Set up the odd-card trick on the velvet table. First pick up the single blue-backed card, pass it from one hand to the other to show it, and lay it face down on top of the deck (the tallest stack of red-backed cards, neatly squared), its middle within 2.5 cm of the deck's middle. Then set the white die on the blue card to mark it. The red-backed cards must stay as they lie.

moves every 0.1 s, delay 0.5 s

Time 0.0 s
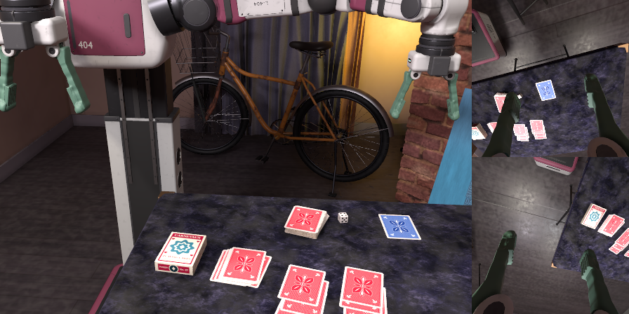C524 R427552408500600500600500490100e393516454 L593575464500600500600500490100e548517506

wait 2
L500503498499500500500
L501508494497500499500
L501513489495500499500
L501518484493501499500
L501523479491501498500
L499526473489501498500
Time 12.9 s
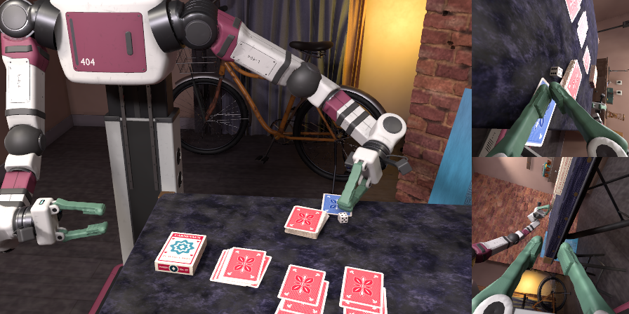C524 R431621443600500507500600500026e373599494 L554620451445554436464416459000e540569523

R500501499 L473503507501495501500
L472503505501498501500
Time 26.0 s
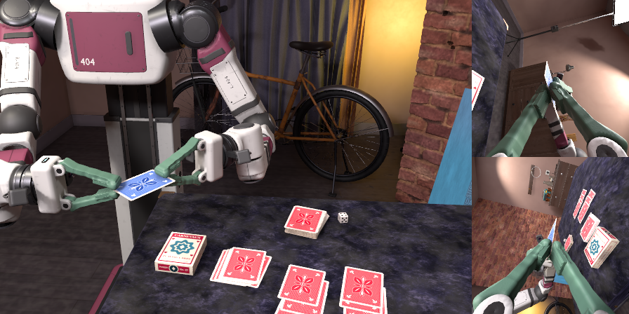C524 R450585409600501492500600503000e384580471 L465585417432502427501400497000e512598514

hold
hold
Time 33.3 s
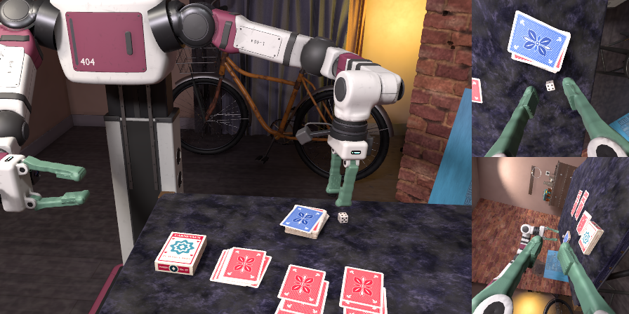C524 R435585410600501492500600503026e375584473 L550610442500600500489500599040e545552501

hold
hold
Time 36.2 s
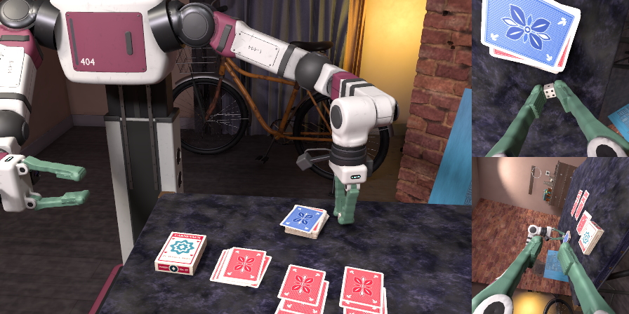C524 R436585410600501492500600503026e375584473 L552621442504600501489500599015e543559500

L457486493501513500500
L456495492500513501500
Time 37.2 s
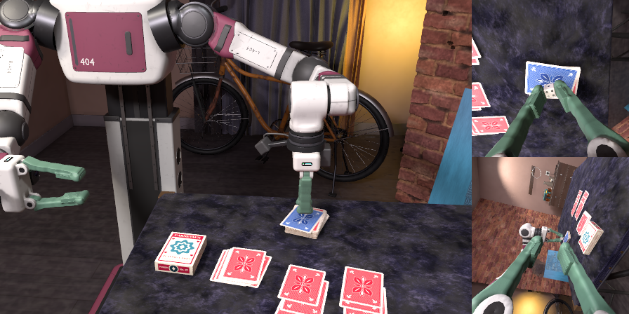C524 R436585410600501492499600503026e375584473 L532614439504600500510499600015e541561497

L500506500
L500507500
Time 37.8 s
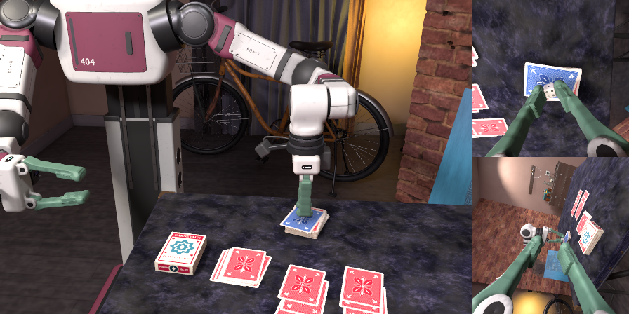C524 R436585410600501492500600503026e375584473 L531615439504600500510499600015e541562497

hold
hold
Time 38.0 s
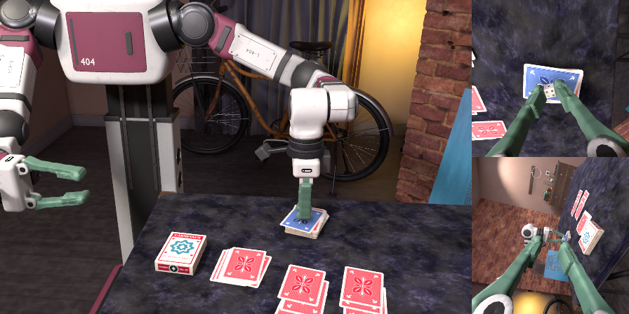C524 R436585410600501492500600503026e375584473 L531616439504600500510499600015e540563497

hold
hold
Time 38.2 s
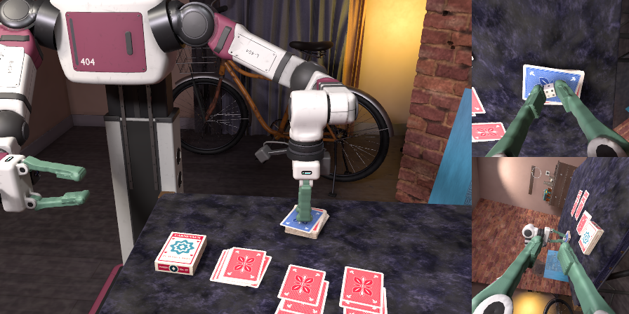C524 R436585410600501492500600503026e375584473 L532617439504600500510499600024e540563497

L499486500500500500528
L496472500
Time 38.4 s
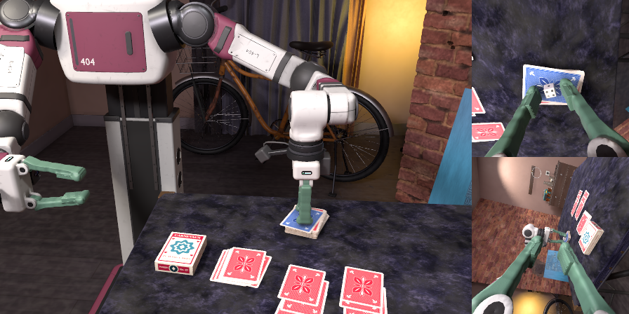C524 R436585410600501492500600503026e375584473 L532617439504600500510499600032e540563497

L485463501
L474460502
L475466503
L481476502500500500500
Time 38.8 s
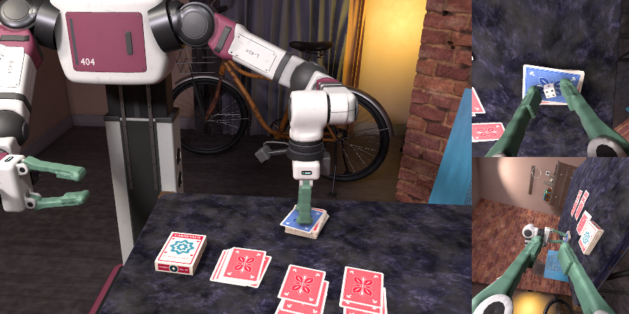C524 R436585410600501492500600503026e375584473 L532617439504600500510499600032e540563497

L490488501
hold
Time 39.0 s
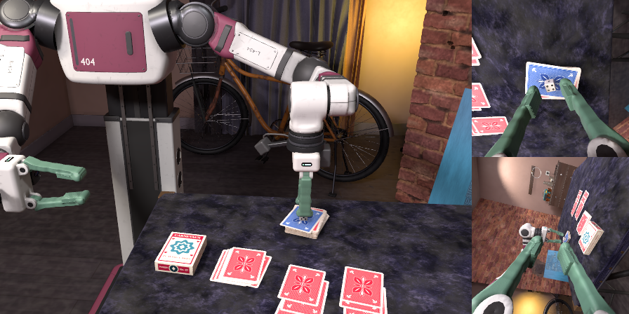C524 R436585410600501492500600503026e375584473 L531611439504600500510499600032e541560496

L500500500
hold
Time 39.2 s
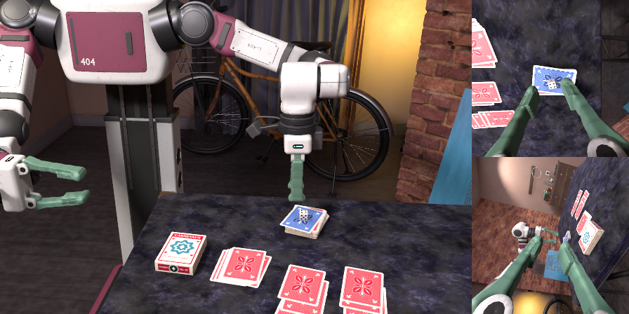C524 R436585410600501492500600503026e375584473 L524600439504600500510500600043e542555494

hold
hold
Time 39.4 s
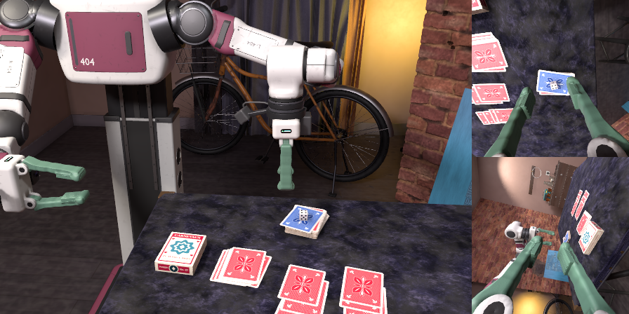C524 R435585410600501492500600503026e375584473 L521597440504600500510500600056e542554493

hold
hold
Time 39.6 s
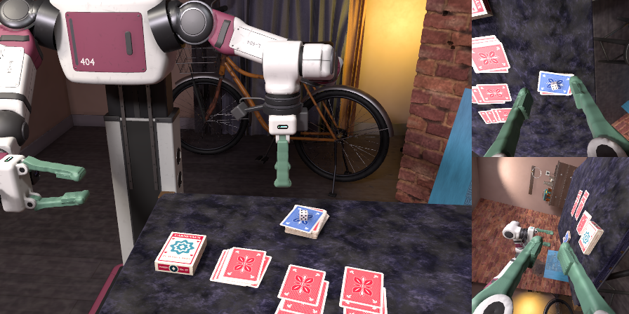C524 R436585410600501492500600503026e375584473 L520596440504600500510500600060e542554492

hold
hold
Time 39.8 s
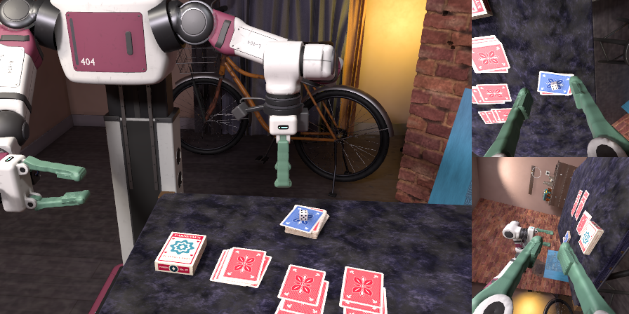C524 R436585410600501492500600503026e375584473 L520596440504600500510500600060e542554492

hold
hold
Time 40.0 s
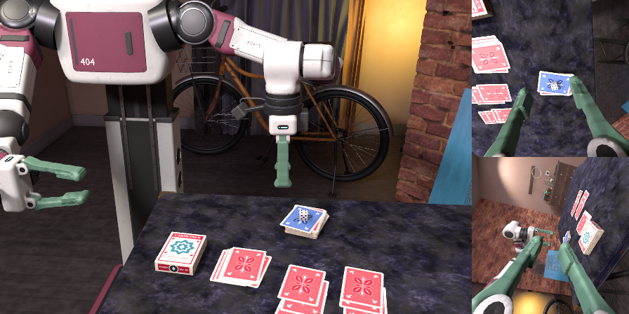C524 R436585410600501492500600503026e375584473 L520596440504600500510500600060e542554492

hold
hold
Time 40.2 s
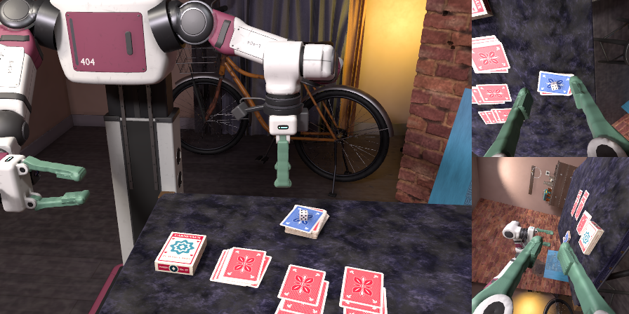C524 R436585410600501492500600503026e375584473 L520596440504600500510500600060e542554492

hold
hold
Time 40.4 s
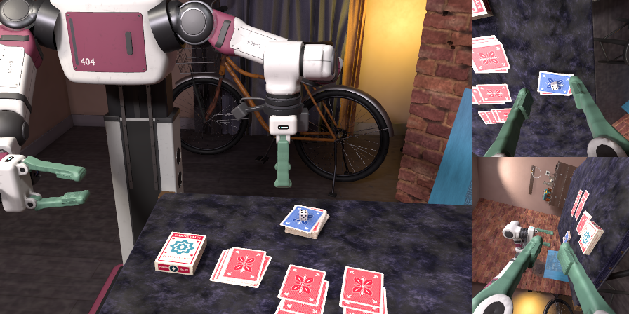C524 R436585410600501492500600503026e375584473 L520596440504600500510500600060e542554492

done
